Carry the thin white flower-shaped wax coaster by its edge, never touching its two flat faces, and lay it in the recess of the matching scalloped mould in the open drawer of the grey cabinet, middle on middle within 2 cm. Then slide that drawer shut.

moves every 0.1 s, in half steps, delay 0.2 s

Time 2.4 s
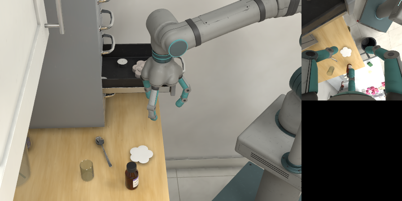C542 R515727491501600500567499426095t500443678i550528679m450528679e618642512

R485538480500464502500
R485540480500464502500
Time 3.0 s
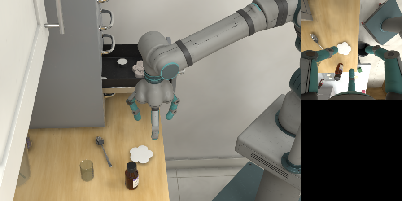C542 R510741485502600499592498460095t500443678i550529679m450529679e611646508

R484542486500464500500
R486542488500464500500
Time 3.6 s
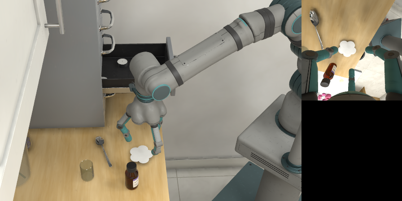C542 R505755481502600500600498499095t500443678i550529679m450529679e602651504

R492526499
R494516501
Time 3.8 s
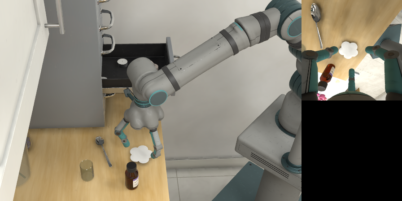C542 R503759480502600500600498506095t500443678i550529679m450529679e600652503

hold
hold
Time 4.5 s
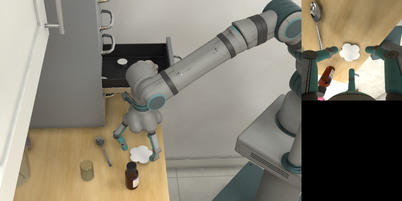C542 R502762480501600500600499506094t500443678i549528679m451528679e599653502

R497526496t500506499i492496498m508496498
R498520498t500500501i499500500m501500500
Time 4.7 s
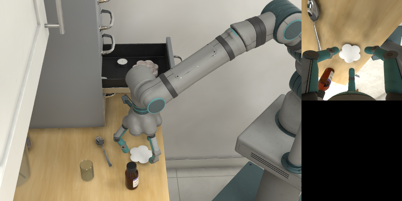C542 R502765480501600500600499506088t500446678i546527679m453527679e598654502

R500512500500498500500t500506499i492495498m508495498
R500506500t500499501i503501501m497501501
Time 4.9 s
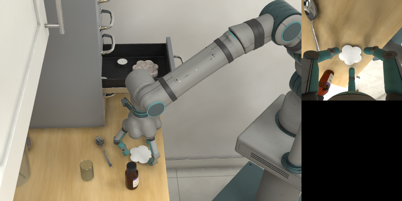C542 R502768479501600500600499506080t500449678i543525678m457525678e597655501

Rt500499500
hold
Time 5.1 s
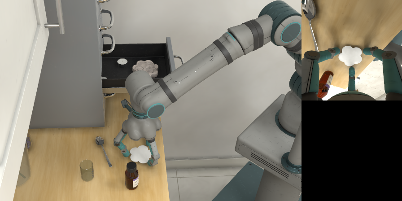C542 R502768479501600500600498507076t500451678i541524678m459524678e597655501

Rt500497500
Rt500504500i496498500m504498500
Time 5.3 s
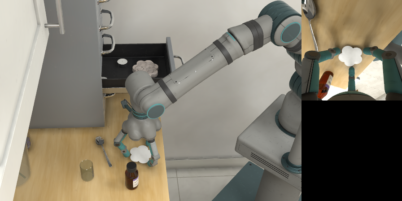C542 R502768479501600500600499507084t500449679i545526679m455526679e597655501

hold
hold
Rt500504500i496498500m504498500
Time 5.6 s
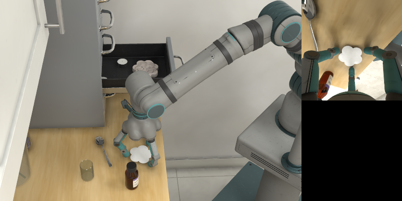C542 R502768479501600500600499507081t500450679i544525679m456525679e597655501

Rt500504500i496498500m504498500
Rt500504500i496498500m504498500
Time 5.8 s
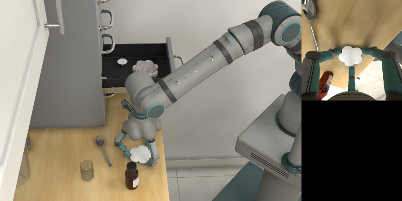C542 R502768479501600500600499507075t500452679i541524679m459524679e597655501

Rt500499500i500500501m501500500
Rt500501499i498499499m502499499
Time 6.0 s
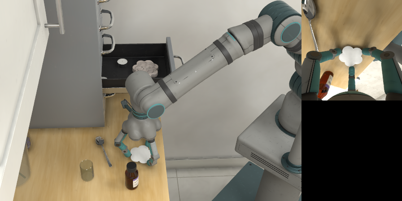C542 R502768479501600500600499507071t500455679i539523679m461523679e597655501

R502500500
R510500500t500503500i497498499
R520500501500502500500
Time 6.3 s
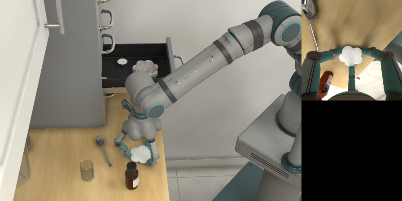C542 R502768479501600500600499507071t500454678i539523679m461522679e597655501

R537500503
R551500502500502500500
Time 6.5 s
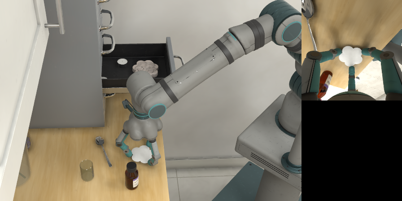C542 R504768479501600500600499507071t500454679i539522679m461522678e599654502

R555500502500504500500m502498500
R553500502
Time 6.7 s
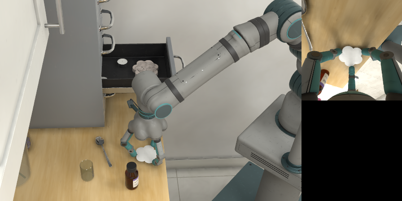C542 R510768480501600500600499506070t500454679i539522679m461522678e603652503

R539500502500502498500
R525500502500502498500
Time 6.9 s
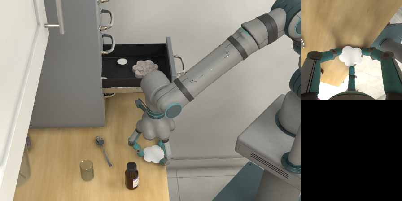C542 R516768480501600500600499505070t500454679i539522679m461522679e608649504

R514500502
hold
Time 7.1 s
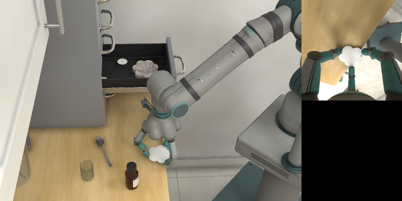C542 R518768480501600500600499504070t500454679i539522679m461522679e610648505

hold
hold
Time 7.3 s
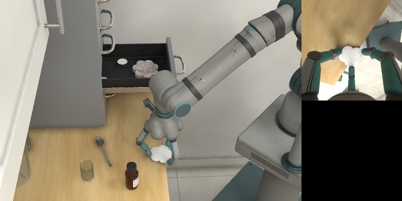C542 R519768480501600500600499504070t500454679i539522679m461522679e610648505

Rt500501500i499499500m501500500
Rt500499500i500499500m500499500
Rt500498500i502501500m498501500
Rt500495500i504502500m496502500
Rt500495500i504503500m496503500
hold
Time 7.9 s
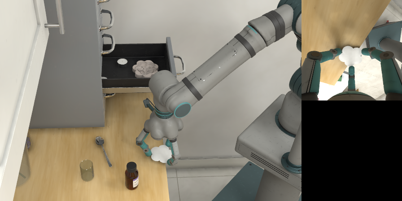C542 R519768480501600500600499504073t500453679i540523679m460522679e610648505

Rt500497500
hold
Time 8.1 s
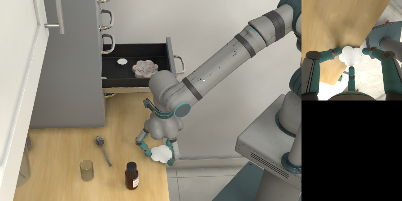C542 R519768480501600500600499504079t500450679i542524679m457524679e610648505

R500502500501500504500t500498500
R504502499500500510500
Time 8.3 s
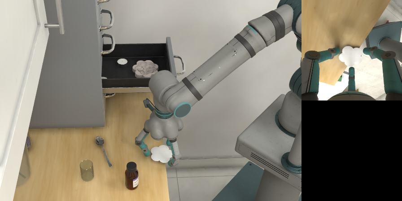C542 R519768480501600500600499504081t500449679i543525679m457525679e610648505

R506506501498500514500
R504512501499500518500t500501500m499500500
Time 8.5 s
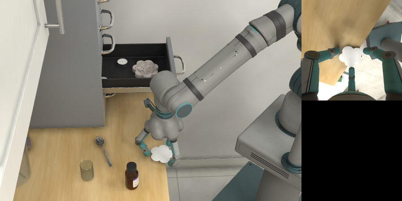C542 R519769480498600500600502504082t500448679i543525679m457525679e612647505

R504510499500500514500i501500500
R502506500
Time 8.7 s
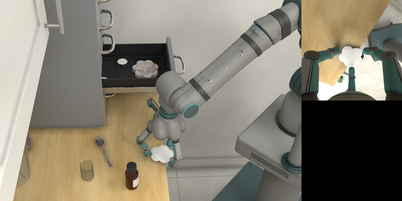C542 R519770480491600499599509504082t500448679i543525679m457525679e615646506

Rt500501500
R500502500500500500500
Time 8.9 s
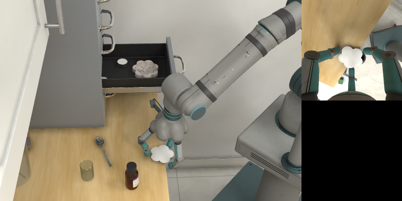C542 R520770480488599500599512504082t500449679i544525679m456525679e617645507

hold
hold
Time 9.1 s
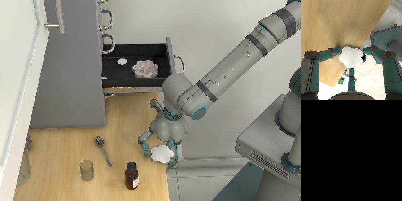C542 R519770480487599500599513504082t500449679i544525679m456525679e617645507

Rt500504500i495497500m505498500
hold
Rt500505500m505498500
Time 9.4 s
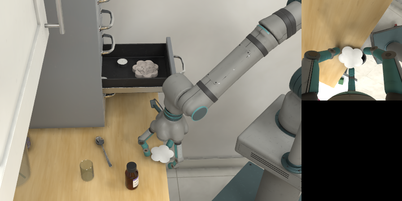C542 R519770480487599500599513504081t500449679i543525679m457525679e617645507

R502504502t500505500i495497500m505497500
Rt500505500m505497500
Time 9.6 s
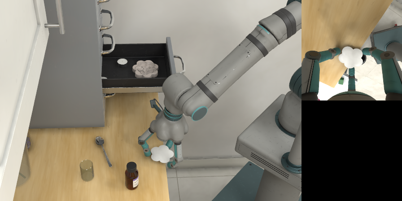C542 R519770480487599499599513504074t500451679i540523679m460523679e617645507

Rt500501499i498499499m502499499
Rt500504499i495497498m505497498
Rt500505499
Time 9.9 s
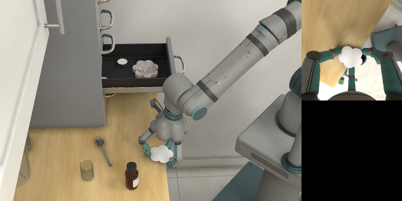C542 R519770480487599499599513504073t500451679i539522679m461522679e617645507

hold
hold
R502498502
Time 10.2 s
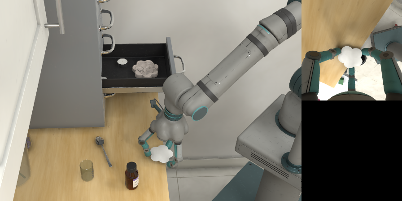C542 R519770480487599499599513504072t500452679i539522679m461522679e617645507

R502488502
R496474501500504498500
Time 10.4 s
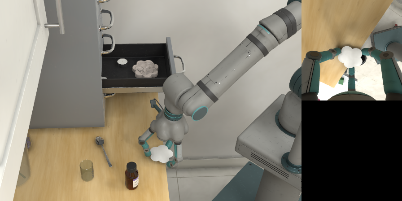C542 R520770480487599500599513504071t500452679i539522679m461522679e617645507

R490462498500512498500
R477454497500522498500
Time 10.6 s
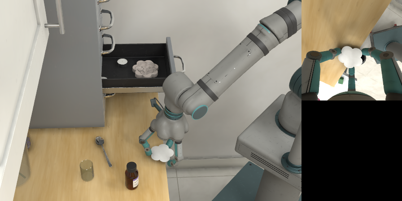C542 R519767480488599500599512502071t500452679i539522679m461522679e618645507

R465450499500528498500
R460446506499532496500
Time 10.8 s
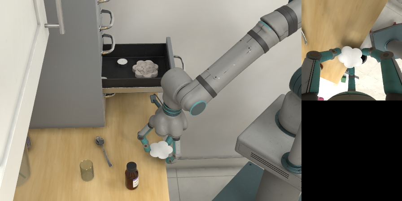C542 R517762480488599500599512494071t500452679i539522679m461522679e617645507

R466440513499534496500
R475434524500536498500
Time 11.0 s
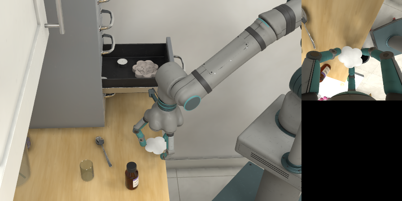C542 R513756481490599501598510482071t500452679i539522679m461522679e615645507

R482434531500536498500
R489434536499534496500
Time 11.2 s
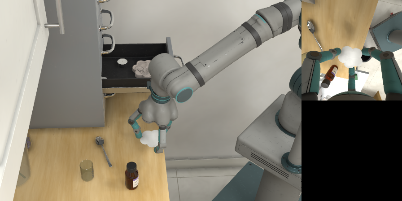C542 R510749483491600502594509468071t500452679i539522679m461522679e615645508

R494434539499534496500
R493436537500536498500
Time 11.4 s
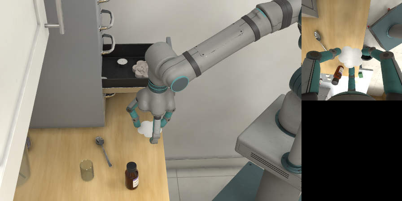C542 R509742487493600503589508456071t500452679i539522679m461522679e615644509

R494436539500536498500
R494436539499536496500
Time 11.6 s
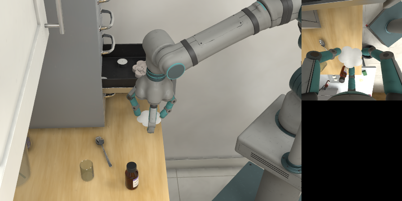C542 R508735492494600503582507444071t500452679i539522679m461522679e616643510

R494438541499536496500
R495440545500534498500
